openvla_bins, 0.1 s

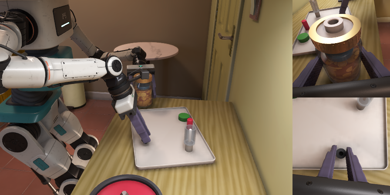R -1 127 767, 41 82 40, 0 44 -90, 23. L -11 -9 1009, 10 80 -59, -99 6 -10, 83. Camera 481, -1 -90 -44

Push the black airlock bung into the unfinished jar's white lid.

128 123 126 128 127 128 0 128 128 128 128 128 128 163
